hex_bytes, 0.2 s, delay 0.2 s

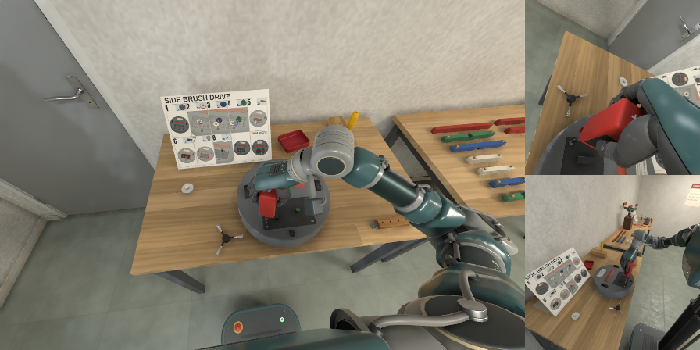R 15 456 252, -1 100 0, -97 -1 23, 36, tips 16 22 124, 22 73 126, 4 74 126, -13 64 121, -28 67 109. Base. Camera 1492, 0 81 59, 100 0 0

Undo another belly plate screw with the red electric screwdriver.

7FD7FF829800800800C84800800800800800800800800800800800800800800800800800800
